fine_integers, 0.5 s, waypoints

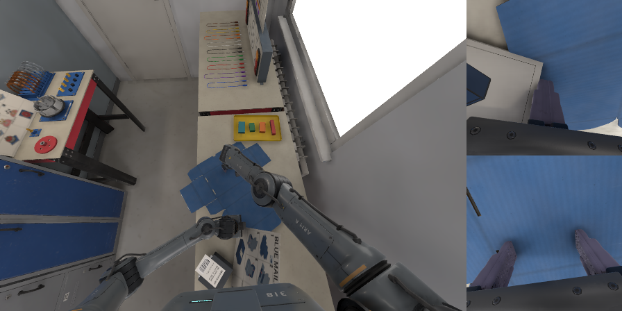R 529 -15 16, 4 2 -100, -47 88 0, 86. L 197 -50 41, 2 -39 -92, 100 -2 3, 0. Base. Head -4 67. Camera 218 -4 925, 39 -3 -92, -7 -100 0
52896,-1498,1611,-7480,30028,159,8581,19733,-4983,4094,20175,19689,-3708,0,0,0,0,-721,11739

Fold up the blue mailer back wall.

52964,-1581,1532,-7472,30011,258,8600,18900,-4904,3979,20195,19738,-3779,0,-2,1,0,-721,11739
